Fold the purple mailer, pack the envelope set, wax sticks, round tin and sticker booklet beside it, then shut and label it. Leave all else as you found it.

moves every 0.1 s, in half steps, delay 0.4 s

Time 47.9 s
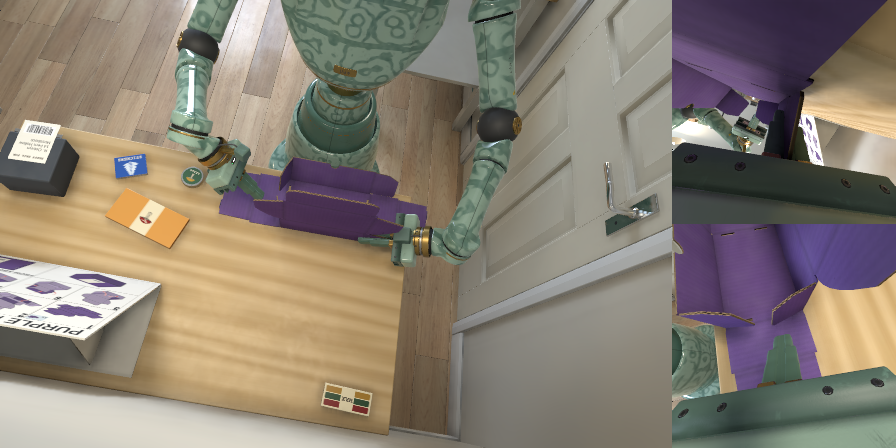C566 R481724357560575473479482404000e441703442 L540730337411542517485510402002e614691394

R476498517462480559500e495514544
R476498517460480559500e489512552
R475498519460480561500
R475498519460480561500
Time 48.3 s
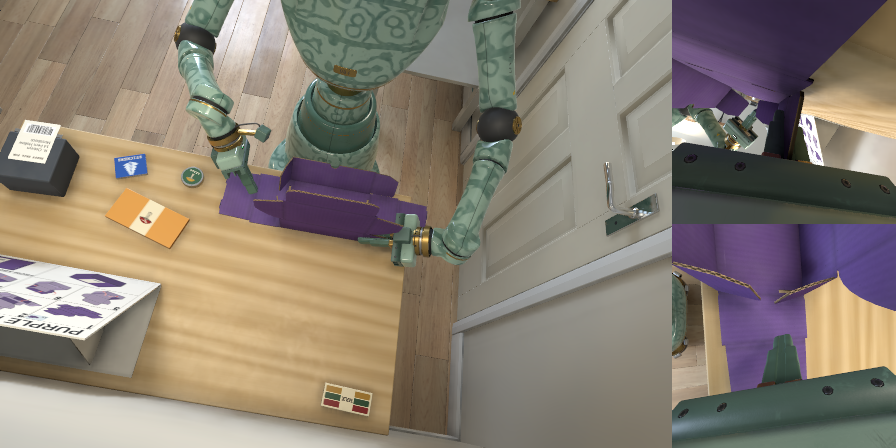C566 R477724361532584456506452413000e438705449 L540730337411542517485510402002e614691394

R477500519460480561500
R479500523460478561500
R481500529460480559500
R487502536460480559500
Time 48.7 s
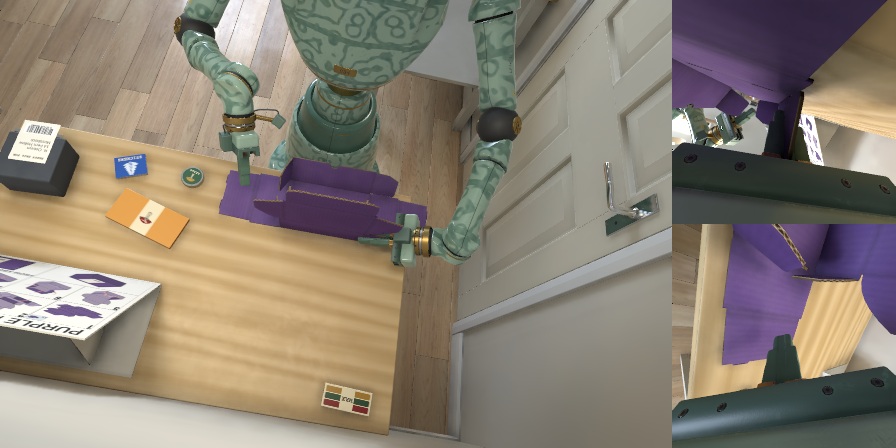C566 R472723365503575434543440433000e436707460 L540730337411542517485510402002e614691394

R495504544460480561500
R499506554460480561500 L500504500504500502500
R504512556462480557500 L502502500508500508500
R505532538475486535500 L504500500512500514500
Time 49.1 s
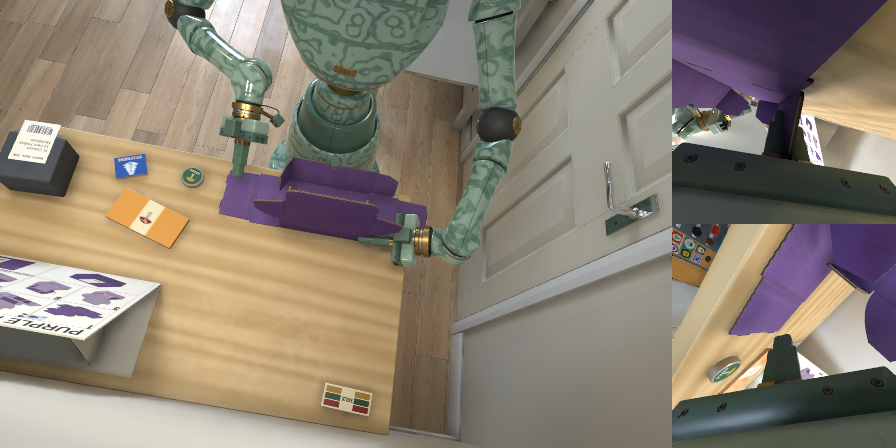C566 R468723370487549414578451460000e429705473 L540730337411542517485510402002e614691394

R502550508 L504500498514502518500
R495536464 L502504498514502516500
R490514428 L502508500510502508500e468502495
R488502420 L502510500510502504500e472504497
